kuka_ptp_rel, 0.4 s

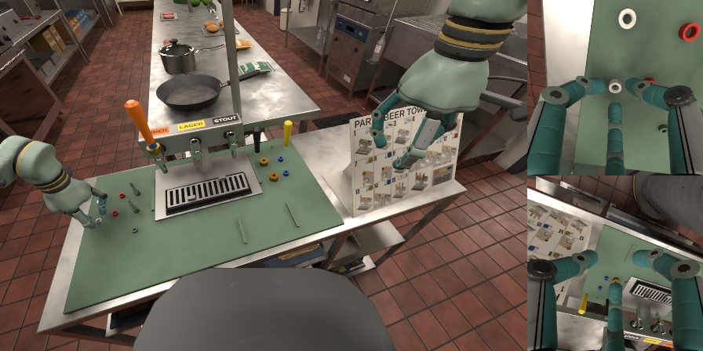R joints 131 49 -102 117 -97 117 108, 376 -228 1145, 0 0 -100, -17 99 0, 45, tips 0 -31 146, 26 16 146, -26 15 146. L joints 88 75 -105 96 -118 86 -31, 426 493 841, 0 0 -100, 89 -45 0, 28, tips 0 22 147, 19 -11 146, -19 -11 146. Torso joints 350. Base. Head 0 48. Camera 104 1 1383, 67 0 -74, 0 -100 0

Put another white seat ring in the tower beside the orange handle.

R: GRIP(44.7)
L: PTP_REL {A1 1.16, A2 -0.73, A3 -2.92, A4 -0.72, A5 1.29, A6 -2.08, A7 0.71}
L: GRIP(27.3)
